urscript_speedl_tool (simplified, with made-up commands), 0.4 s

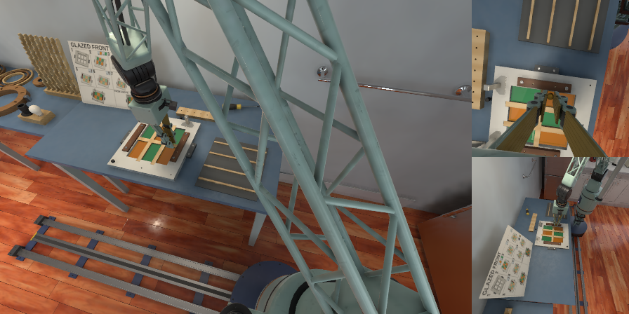R -281 639 521, 1 100 1, -24 1 -97, 16. Base. Camera 1581, 0 82 57, 100 0 0

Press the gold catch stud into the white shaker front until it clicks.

speedl(in_tool([-0.165, 0.213, -0.001, 0.00, 0.00, 0.00]), a=5)
rq_move(243)
set_base([0.000, 0.000, 0.000])
